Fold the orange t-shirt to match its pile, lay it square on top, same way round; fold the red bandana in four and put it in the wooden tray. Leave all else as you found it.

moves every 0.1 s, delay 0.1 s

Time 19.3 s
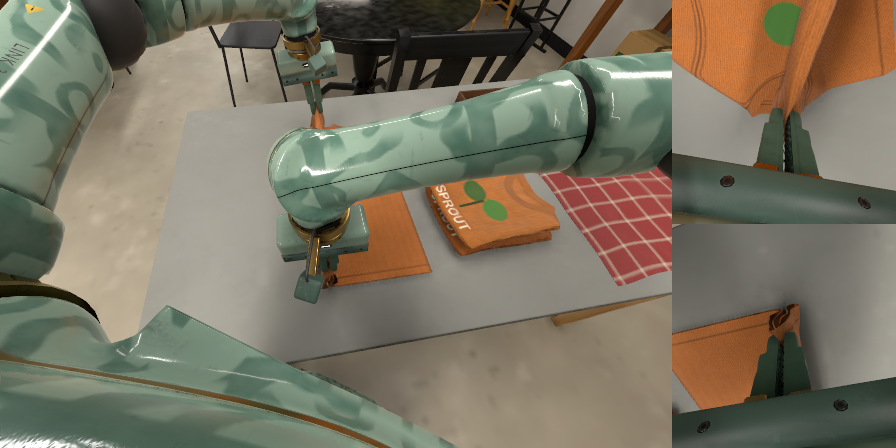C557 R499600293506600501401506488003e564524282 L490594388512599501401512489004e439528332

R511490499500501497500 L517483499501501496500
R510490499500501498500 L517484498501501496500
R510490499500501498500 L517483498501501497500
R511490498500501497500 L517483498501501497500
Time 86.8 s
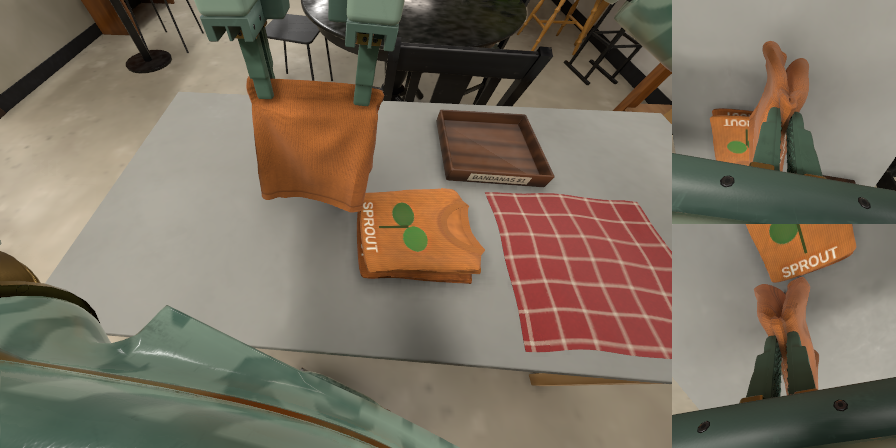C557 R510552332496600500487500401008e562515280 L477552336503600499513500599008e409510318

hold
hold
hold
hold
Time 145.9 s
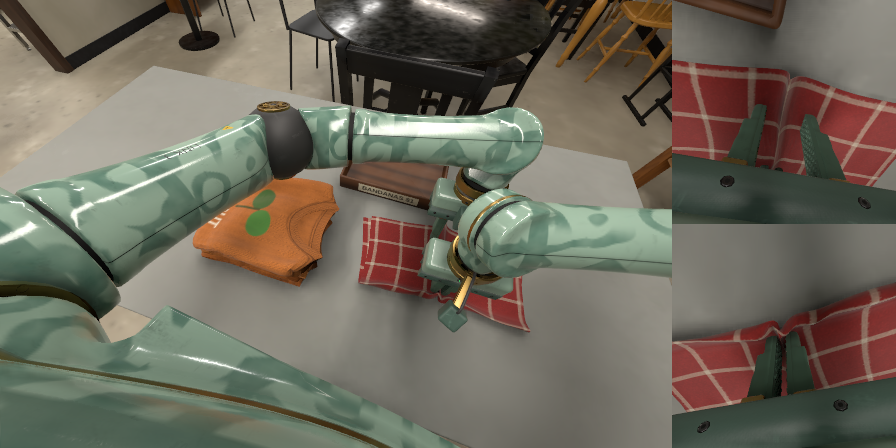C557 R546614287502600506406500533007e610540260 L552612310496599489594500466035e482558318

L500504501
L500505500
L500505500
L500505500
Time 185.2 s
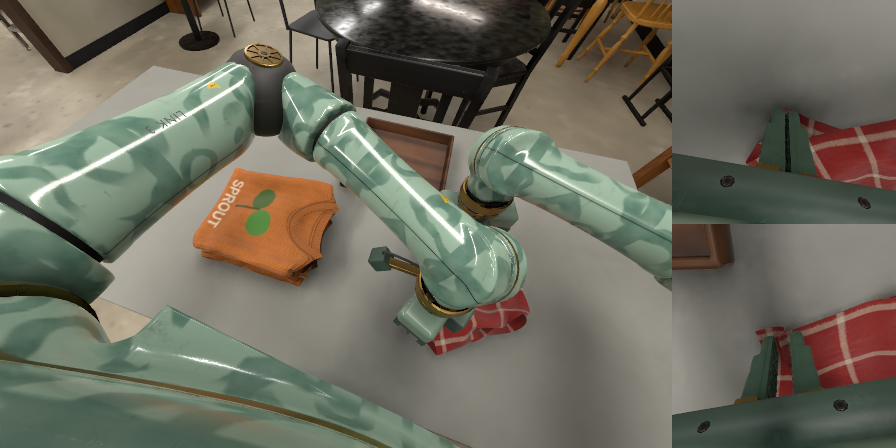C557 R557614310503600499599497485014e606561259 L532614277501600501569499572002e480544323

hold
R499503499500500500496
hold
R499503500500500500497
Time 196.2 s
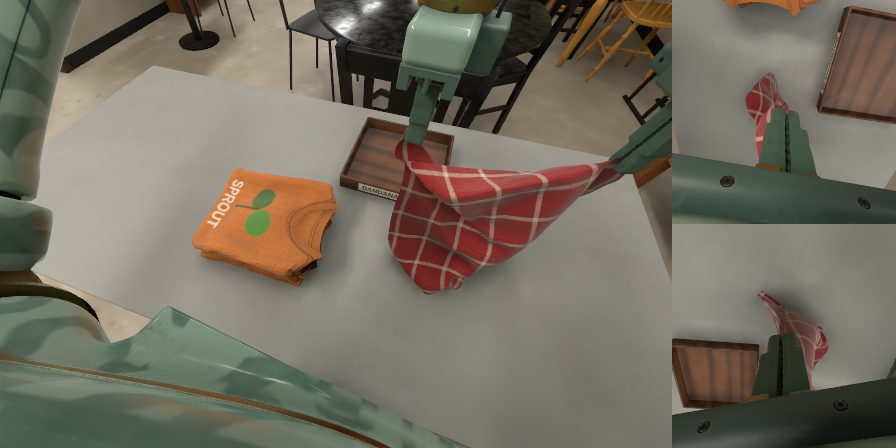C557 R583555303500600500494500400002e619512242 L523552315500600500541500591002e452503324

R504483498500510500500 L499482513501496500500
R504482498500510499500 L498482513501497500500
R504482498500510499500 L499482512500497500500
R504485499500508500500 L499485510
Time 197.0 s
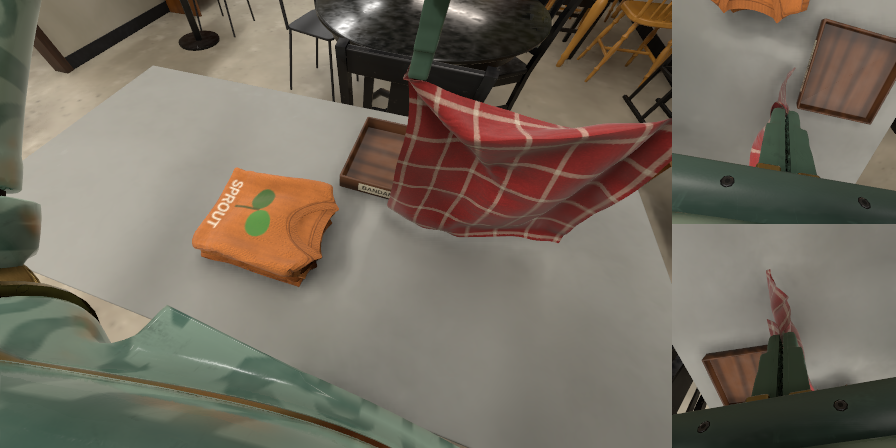C557 R587543303500600500471500404002e617503239 L523540324500600500535500594002e452496321

R502490500500503500500 L500489504500499500500
R501494500
hold
hold
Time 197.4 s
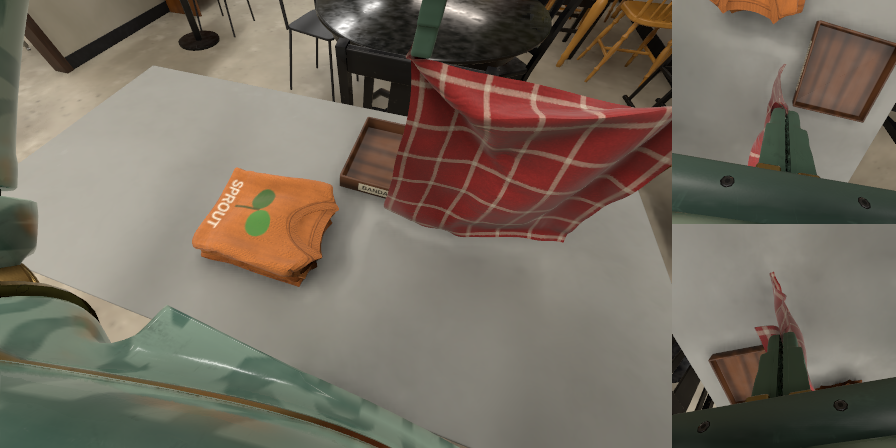C557 R588539303500600500467500406002e615501239 L523535326500600500534500594002e453495320

L499499500
hold
hold
L500500499
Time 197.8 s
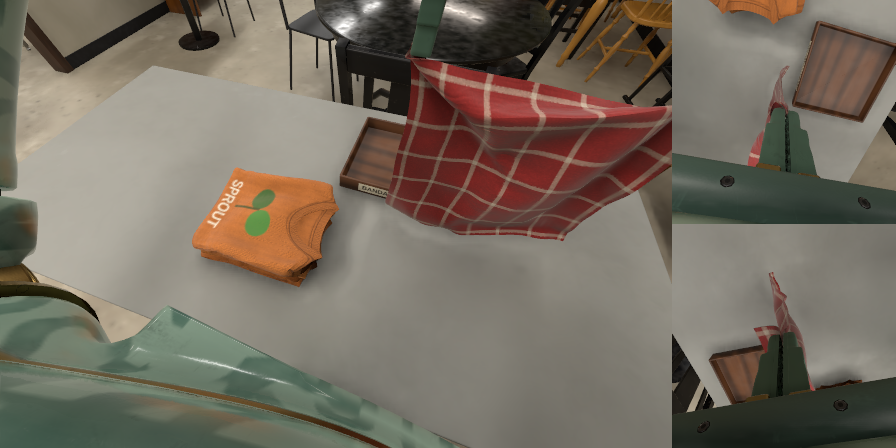C557 R588539303500600500467500406002e615501239 L522535326500600500534500594002e453495320

hold
hold
hold
hold
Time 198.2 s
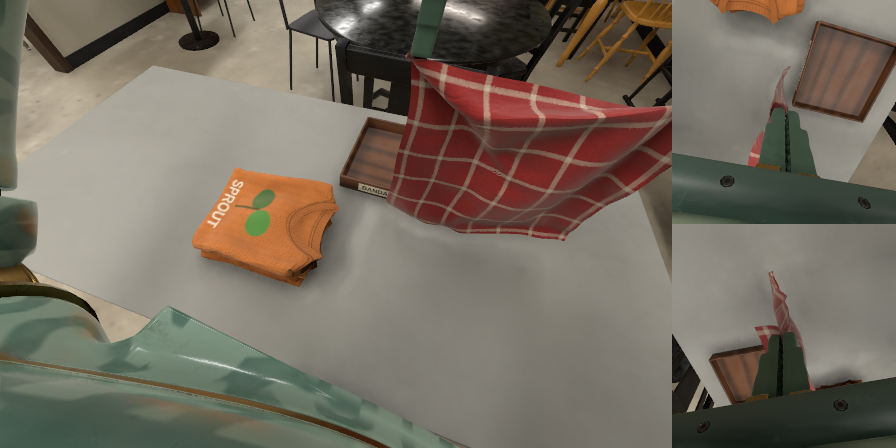C557 R588539303500600500467500406002e615501239 L523535326500600500534500594002e453495320

hold
hold
hold
hold
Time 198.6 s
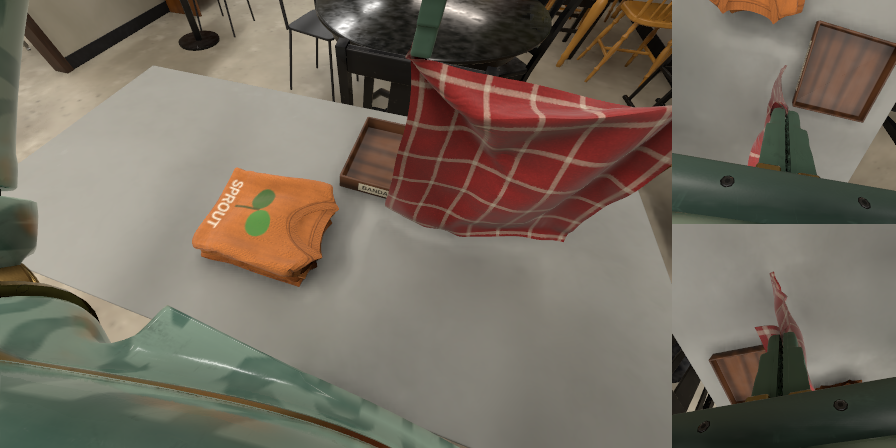C557 R588539303500600500467500406002e615501239 L523535326500600500534500594002e453495320

hold
hold
hold
hold
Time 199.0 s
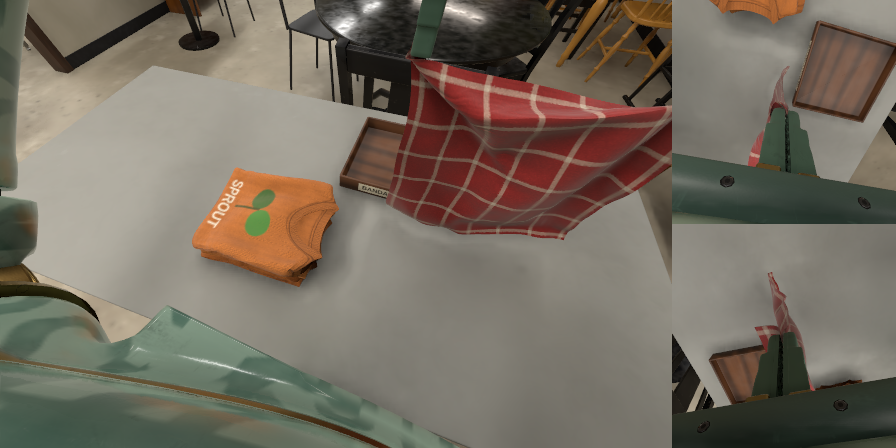C557 R588539303500600500467500406002e615501239 L523535326500600500534500594002e453495320

hold
hold
hold
hold
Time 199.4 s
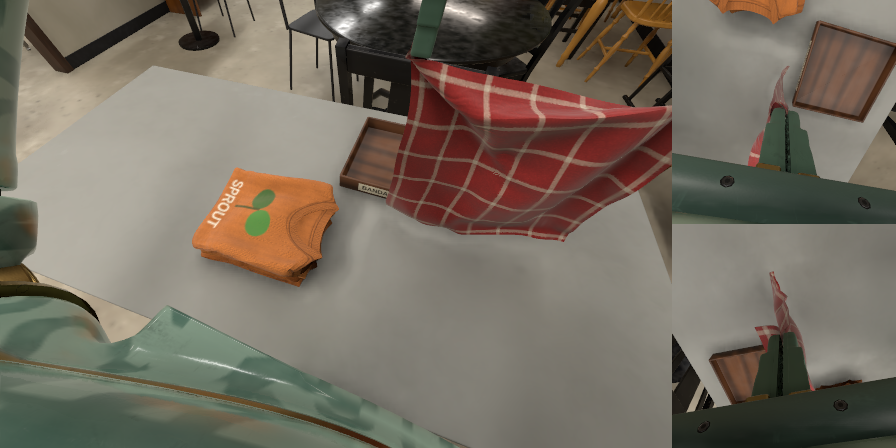C557 R588539303500600500467500406002e615501239 L523535326500600500534500594002e453495320

hold
R502500499 L499500501
R503501500 L497500502
R504502500 L497501502
R503502500 L497501502
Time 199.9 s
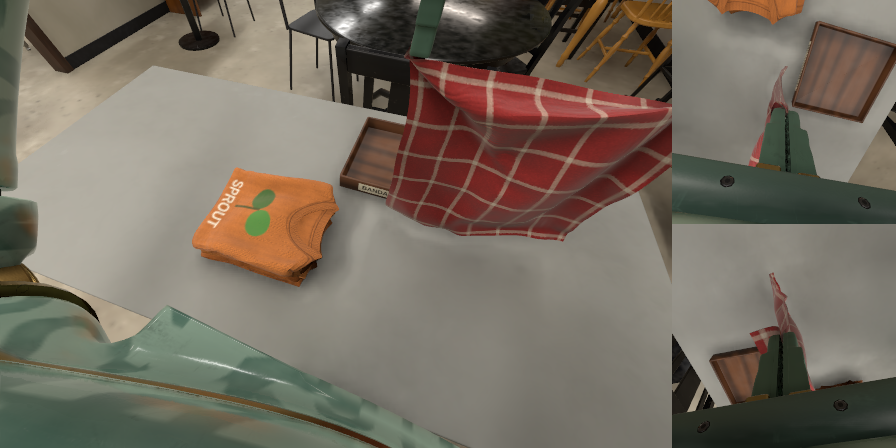C557 R588539303500600500467500406002e616501239 L522535327500600500534500594002e452495320

R503502499 L497501502
R503501499 L496501502
hold
R501500500
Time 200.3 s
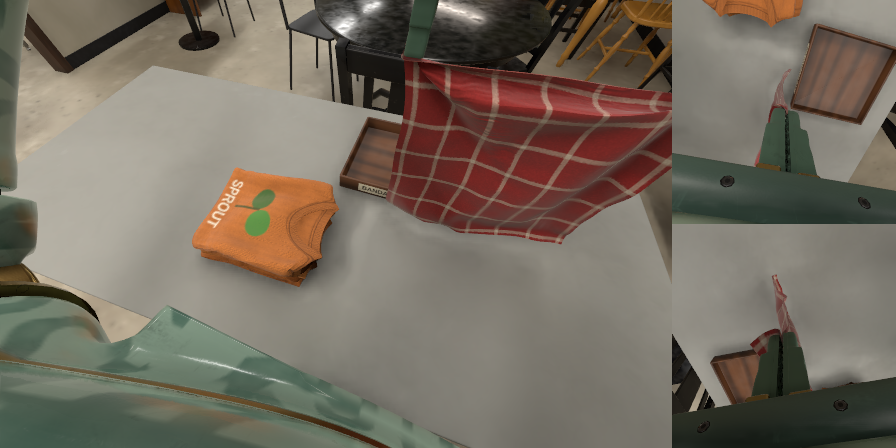C557 R590540303500600500467500406002e616502238 L521536328500600500534500594002e451495321

hold
hold
hold
hold
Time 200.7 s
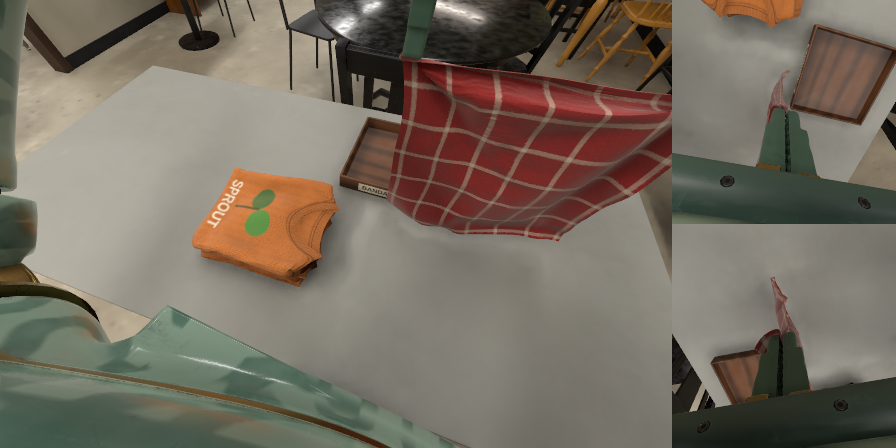C557 R590540303500600500467500406002e616502238 L521536328500600500534500594002e451496321

hold
hold
hold
hold
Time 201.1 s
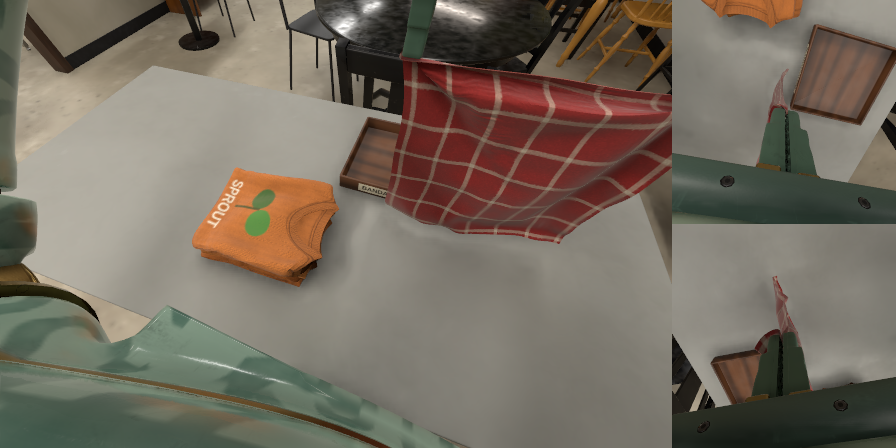C557 R590540303500600500467500406002e616502238 L521536328500600500534500594002e451496321

hold
hold
hold
hold
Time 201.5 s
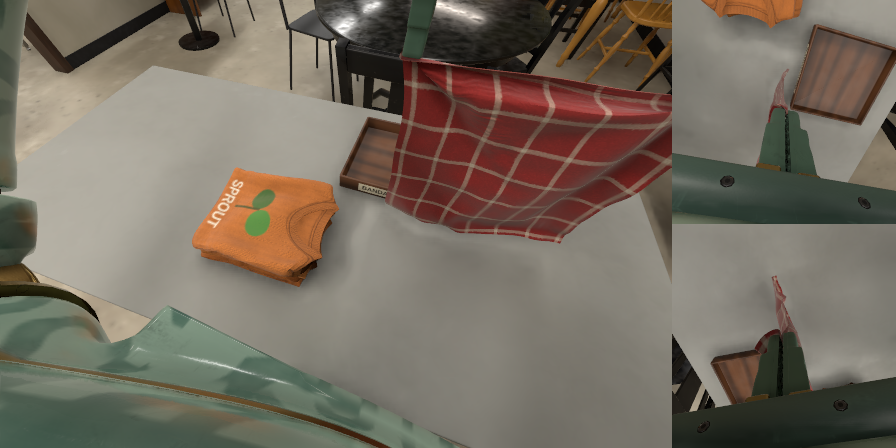C557 R590540303500600500467500406002e616502238 L521536328500600500534500594002e451496321

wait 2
R500504500 L500501500
R500509500 L500503501
R500511501 L501505501
R500510501 L501505501
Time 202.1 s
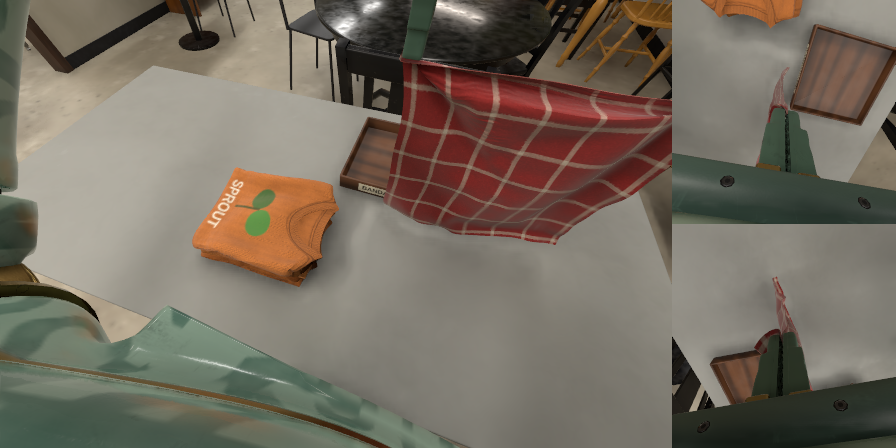C557 R590542304500600500467500406002e617503238 L521537328500600500534500594002e451496321

R500511501 L500505501
R500511501 L500505500
R500509499 L499506499
R499508497 L499506497
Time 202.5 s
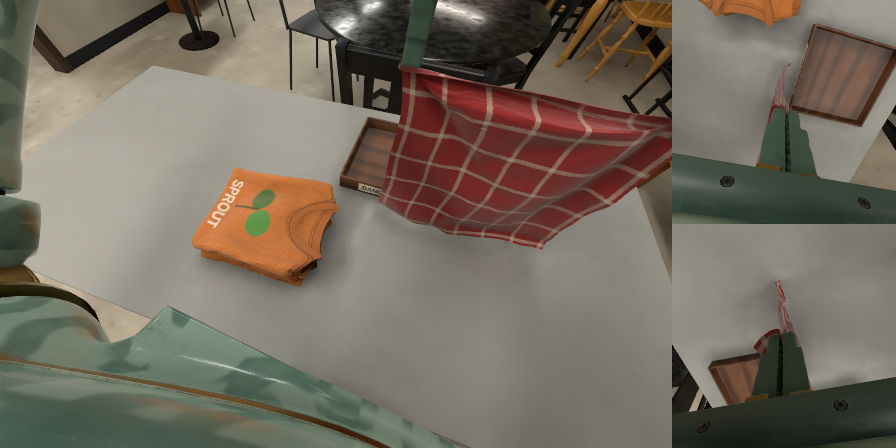C557 R590547304500600500467500406002e618506239 L521539329500600500534500594002e451497322

R499507495 L498507496
R499507495 L498507495
R499507496 L498507495
R498508495 L498507495
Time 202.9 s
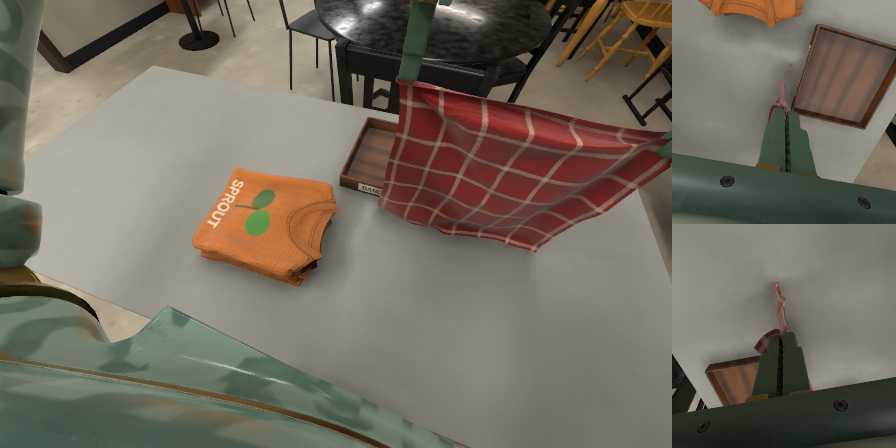C557 R590551303500600500467500406002e619508238 L521542328500600500534500594002e450499323

R497510492 L497510492
R496512488 L495512488
R495512485 L495513486
R495512485 L495512485
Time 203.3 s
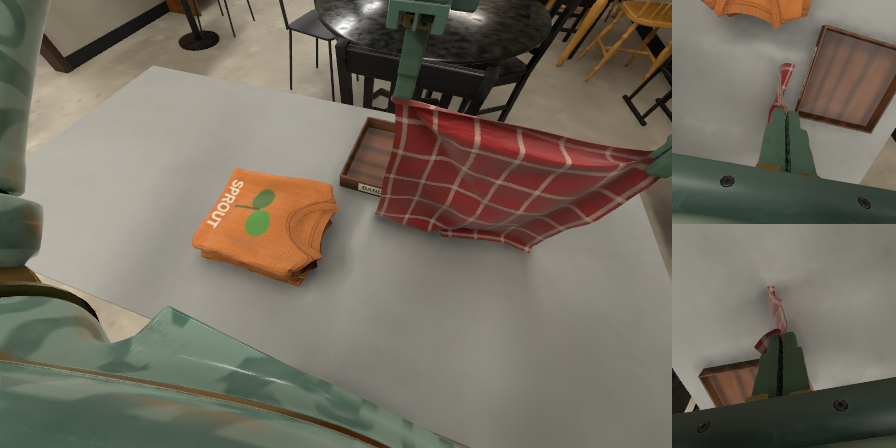C557 R589555300500600500467500406002e621510236 L520547324500600500533500594002e449501324

R495513485 L495513485
R495514486 L494513486
R495513486 L494513486
R495512486 L495513485
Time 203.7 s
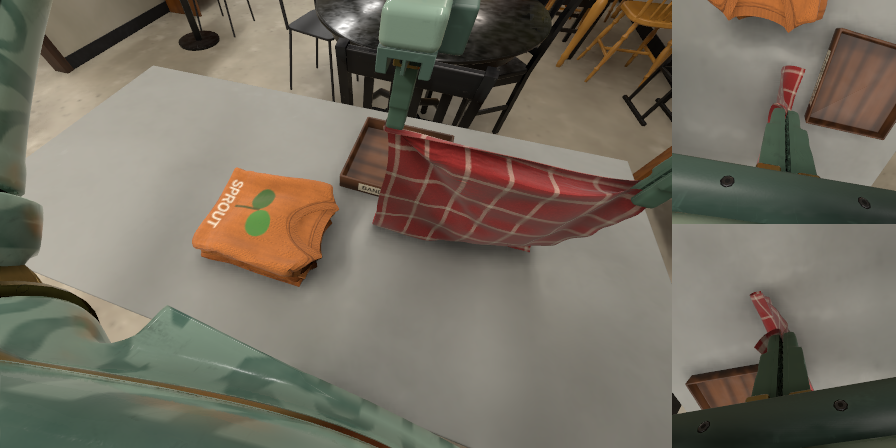C557 R587561294500600500467500406002e624513232 L518552319500600501533499594002e446502325

R496512486 L495512486e496508504
R496512487 L496511488
R496511488 L496511489
R496512488 L496512488
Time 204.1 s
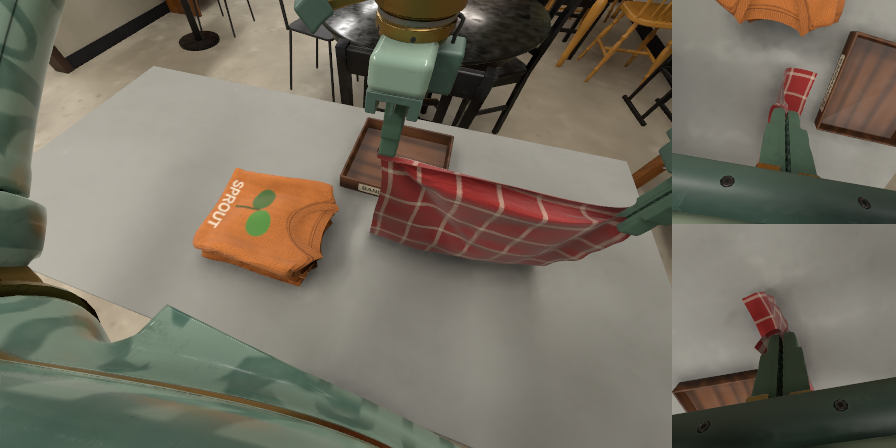C557 R585567289500600500467500406002e626516229 L516558313500600501533499594002e445506326

R496512489 L496512488
R496511489 L495511488
R496511488 L495511489
R496511488 L495511489
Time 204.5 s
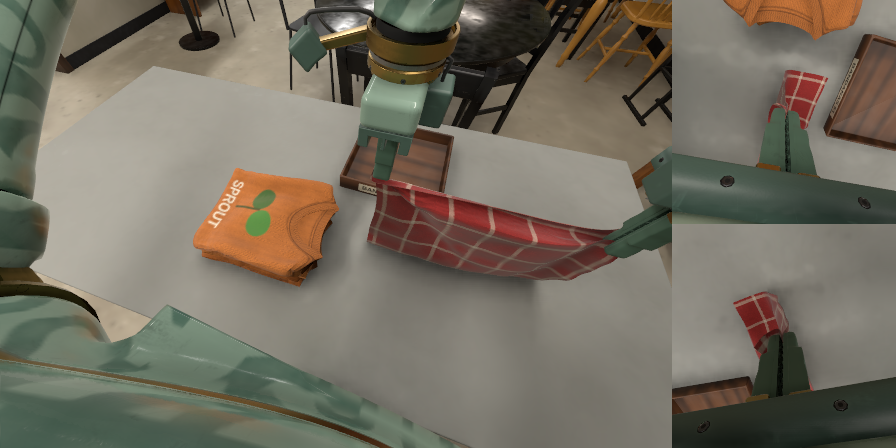C557 R583571285500600500467500406002e627519227 L514563309500600501533499594002e445508327

R497511488 L496511488
R497511488 L496511488
R496512488 L496512488
R496512488 L496512488
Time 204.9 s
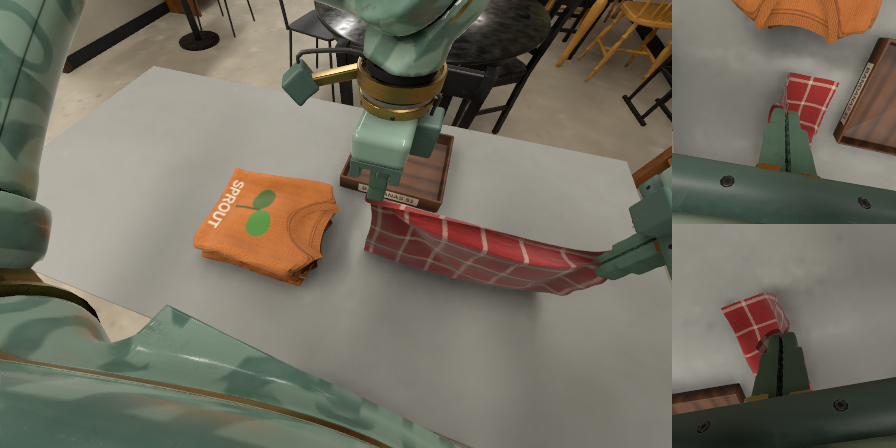C557 R582576280500600500467500406002e628521224 L513568304500600501533499594002e445509328

R496512489 L496512489
R496512489 L496512488
R496512488 L495512488
R496512488 L495512488
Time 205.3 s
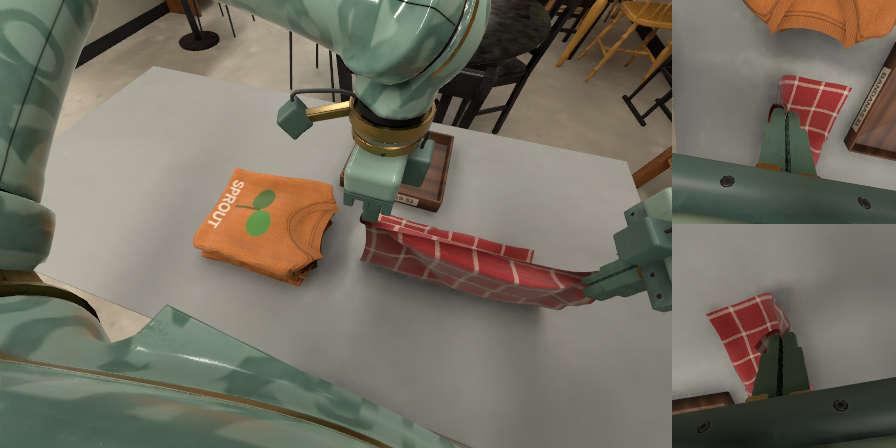C557 R580582275500600500467500406002e629524222 L511573299500600501533499594002e446512328

R496511489 L496512489
R497511489 L496511489
R498507493 L497506493
hold
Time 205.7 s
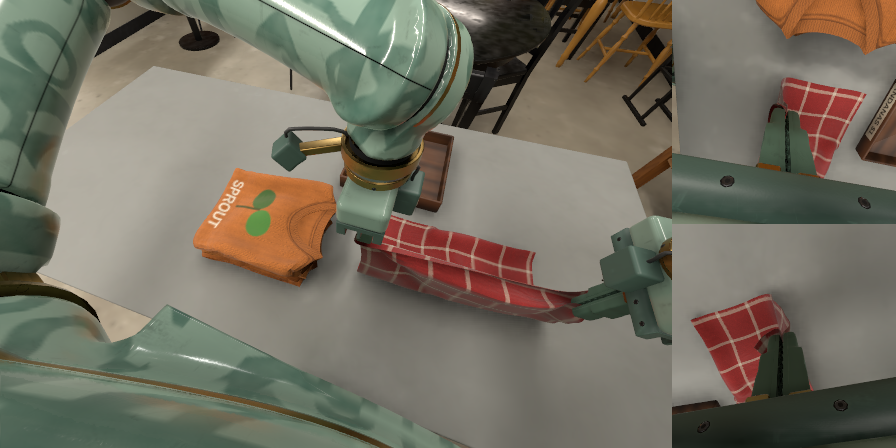C557 R578587270500600500467500406002e630527220 L509579295500600501533499594002e447514329

hold
L500500500
hold
hold
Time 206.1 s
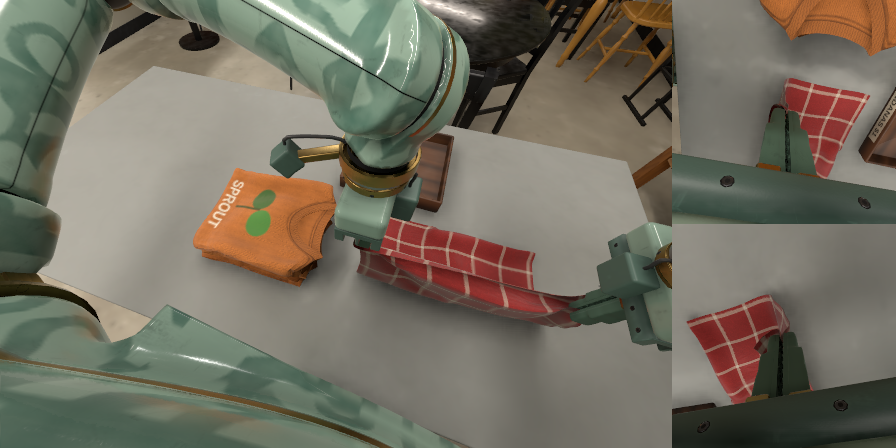C557 R578588269500600500467500406002e630527220 L509579294500600500533500594002e448514329

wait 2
R500500499
R500499498 L499499499499500500500
R499496496498501500500 L498496496497500501500
R498493494495501501500 L498493494495500502500
R498493493494500502500 L498492493494500502500
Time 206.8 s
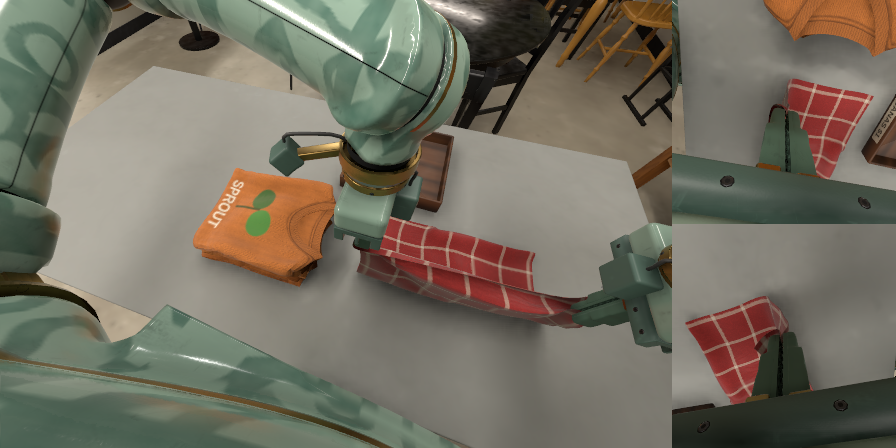C557 R578587269499600499467499406002e630527220 L509579293500600499534502594002e447514329

R498493493494500502500 L497492493494500502500
R498493493494500502500 L497493493494500502500
R497492493494500502500 L497493493494500502500
R498492493494500502500 L497493493495500502500
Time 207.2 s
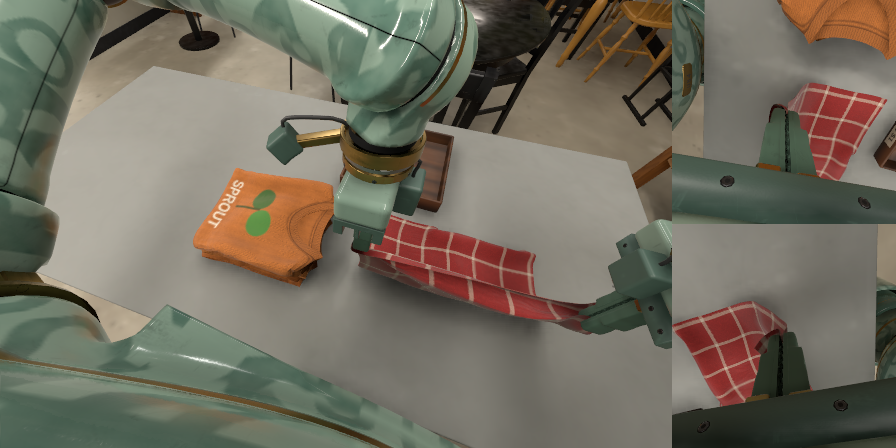C557 R577584266496599490467490406002e630525220 L508576291497599490533510594002e446513329

R498493493495500501500 L498492493495499502500
R498493494495500501500 L498492493495499502500
R497492494495500502500 L497492494495500502500
R498492494495500502500 L497493494496500502500
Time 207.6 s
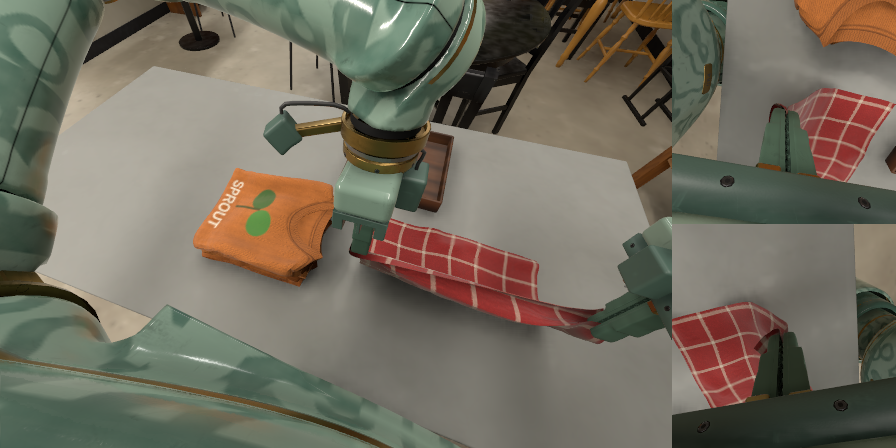C557 R576581263494598482467481407002e629523221 L507572288494598482532519593002e446512329

R498493494496500501500 L498493494496500501500
R499496496
R499499498499500500500
R500500499
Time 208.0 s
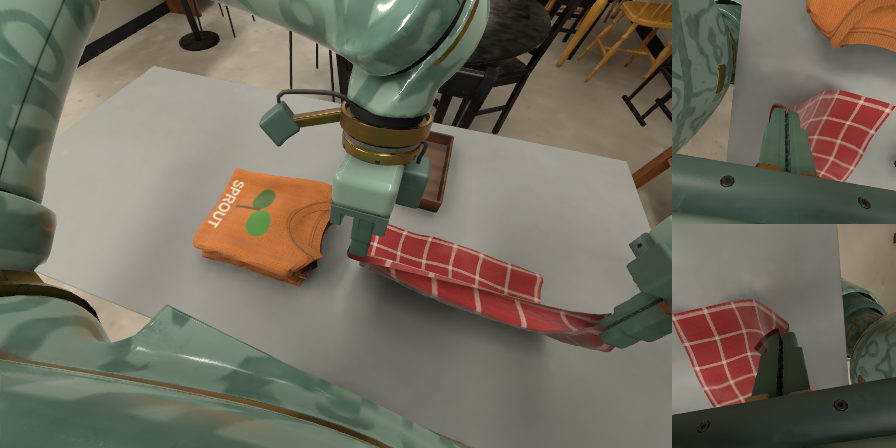C557 R575578261492597478468476408002e629521221 L506570286493597478532524592002e446512329

L499500499500500501500
hold
hold
L500499500
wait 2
R500500499
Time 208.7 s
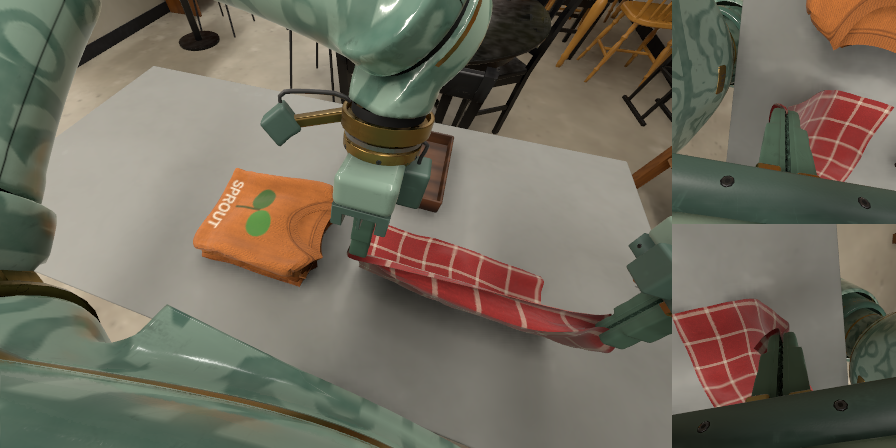C557 R575579261492597478468476408002e629521221 L506570286492597478532524592002e446512329

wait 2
R500501499 L499501499
R500505498499501500500 L500505499499501500500
R500510496498502500500 L501510499498502500500
R501512495498502501500 L501513499498502501500
R501512495499502501500 L501514498498502501500
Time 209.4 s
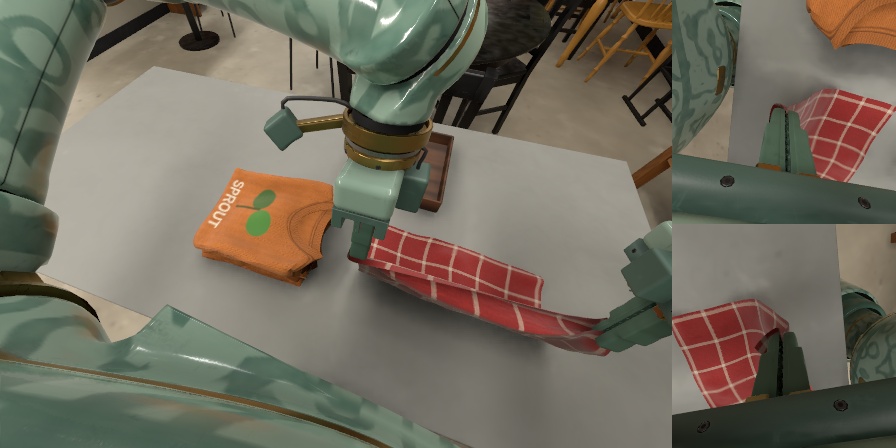C557 R575581260491597476467475409002e629522221 L506572286492597476534525591002e447514329

R500512494499502500500 L502514498499502501500
R500512494498503500500 L501513498499502501500
R500513495 L501513498498502501500
R500512496498502501500 L501513499498502500500
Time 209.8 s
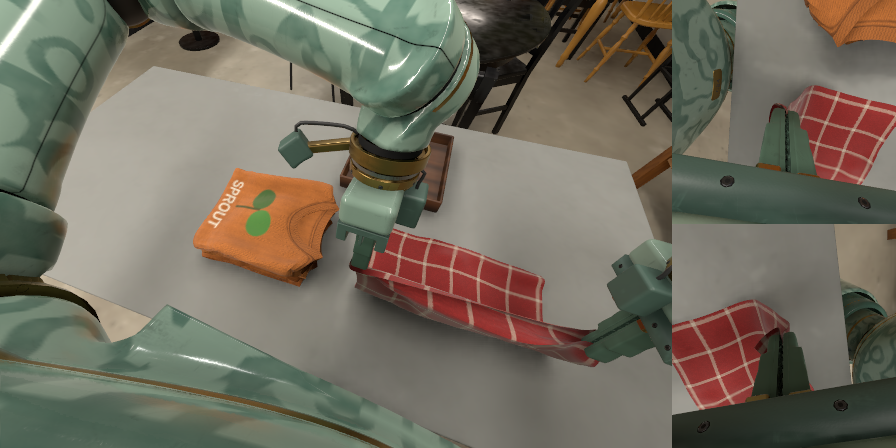C557 R575586258490596475464473411002e630526220 L507578285489596475536528589002e449518330

R502510500 L503512504
R503508506 L504510509
R504508508 L505509512
R504508509 L505509512
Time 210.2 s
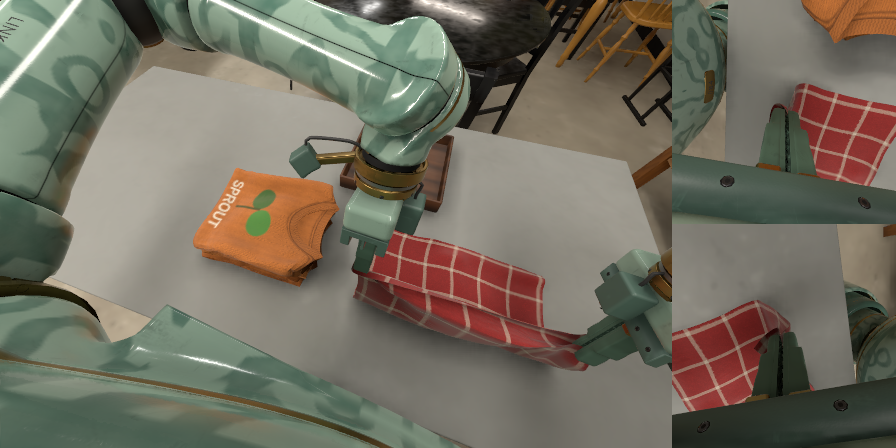C557 R576591258488596473463470412002e630528220 L508583287489596473537529588002e450523331

R504508508 L505510512
R504508508 L505510511
R503507508 L505510512
R503507508 L505510512
